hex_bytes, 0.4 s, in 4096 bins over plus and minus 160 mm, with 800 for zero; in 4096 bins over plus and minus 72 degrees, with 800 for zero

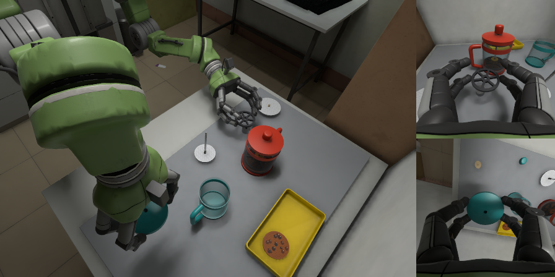R -86 386 132, 0 100 0, 49 0 87, 54, tips 19 -35 146, 18 35 147, -18 35 146, -18 -36 146. L 125 503 453, 53 24 -81, -83 -1 -55, 53, tips 18 34 147, 18 -34 147, -18 -35 146, -18 35 147. Base. Camera 600, 3 81 59, 100 -4 0

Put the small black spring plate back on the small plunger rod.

800800800800800800AFC800800800800800800800800800800800800A91A6075572280083B92C8008008008008008008008008008007F47F7800800800
